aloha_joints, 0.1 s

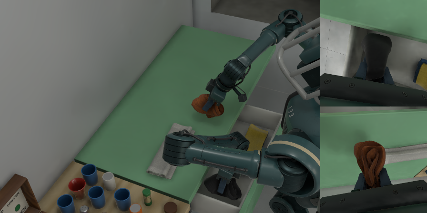R joints 95 36 -99 115 -116 70 69, 484 -75 889, 46 14 -88, -29 96 0, 24. L joints 96 20 -130 127 67 -72 119, 308 129 739, 14 22 -96, 13 -97 -20, 26. Torso joints 315. Base. Camera -207 1096 2174, 45 -58 -68, -83 -55 -8
[1.678, 0.358, -2.261, 2.214, 1.164, -1.256, 2.070, 0.24, 1.659, 0.620, -1.734, 2.009, -2.024, 1.226, 1.203, 0.22, 0.315, 0.000, 0.000, 0.000]

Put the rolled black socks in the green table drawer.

[1.640, 0.354, -2.262, 2.191, 1.140, -1.268, 2.068, 0.23, 1.656, 0.622, -1.736, 2.024, -2.036, 1.236, 1.229, 0.20, 0.316, 0.000, 0.000, 0.000]
